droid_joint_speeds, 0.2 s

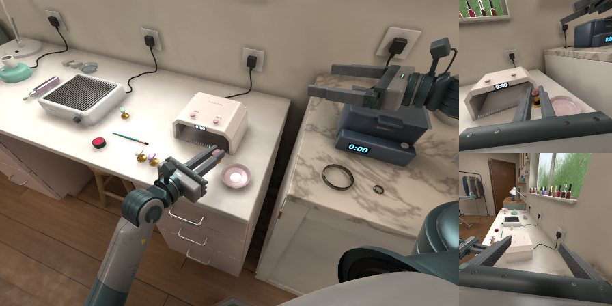R joints 70 112 -85 131 5 8 -97, 500 -444 278, 86 45 -25, 45 -89 -5, 128. L joints 15 6 -40 115 -145 45 -17, 547 -169 77, 48 -86 -19, -88 -48 0, 18. Torso joints 630. Camera 136 -21 592, 59 -27 -76, -40 -91 1

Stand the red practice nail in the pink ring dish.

[0.00, 0.00, 0.00, 0.00, 0.00, 0.00, 0.00, 0.00, -0.01, -0.02, 0.00, 0.01, -0.02, 0.01, 0.00, 0.90, 0.000]
